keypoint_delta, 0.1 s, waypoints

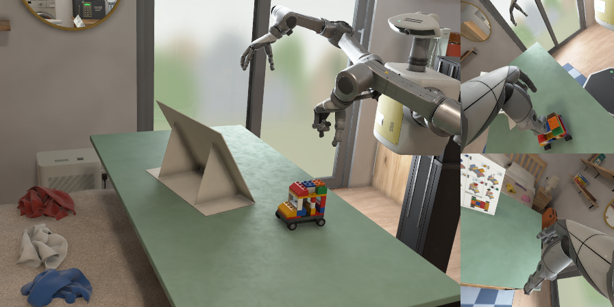R 144 422 2225, 0 100 0, -99 0 -12, 104, tips 9 -10 133, 25 112 135, 6 113 135, -11 113 131. L 322 487 1501, 1 100 2, 38 2 -92, 40, tips 13 -12 128, 16 -90 130, 7 -47 80, -11 -43 71. Base. Camera 749, 2 34 94, 100 -6 0

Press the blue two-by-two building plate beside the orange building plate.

done
